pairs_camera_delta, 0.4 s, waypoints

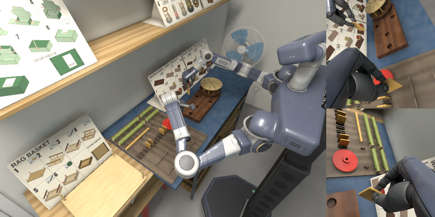R 168 -146 1259, 3 74 68, -96 20 -18, 0, tips 15 38 124, 17 54 126, 6 44 69, -10 41 61, -21 40 56. L 94 42 1065, 2 74 67, -38 63 -68, 0, tips 15 -39 125, 16 -55 126, 7 -44 68, -10 -41 61, -22 -40 55. Base. Camera 990, -2 -74 -67

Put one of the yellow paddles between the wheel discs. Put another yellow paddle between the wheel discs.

R: position x=+1 y=-1 z=+1 rotation rx=-0.1 ry=+0.0 rz=+0.0 thumb thumb_x=+1 thumb_y=+5 thumb_z=-1 index index_x=+1 index_y=-5 index_z=-2 middle middle_x=+0 middle_y=+0 middle_z=+1 ring ring_x=+0 ring_y=+0 ring_z=+0 little little_x=+1 little_y=+0 little_z=+0 | L: position x=+1 y=-1 z=+1 rotation rx=-0.1 ry=+0.0 rz=+0.0 thumb thumb_x=+0 thumb_y=-7 thumb_z=-2 index index_x=+1 index_y=+7 index_z=-2 middle middle_x=+0 middle_y=+0 middle_z=+1 ring ring_x=+0 ring_y=+1 ring_z=+1 little little_x=+0 little_y=+0 little_z=+0 | base forward=+2 left=-124 turn_left=+0.0
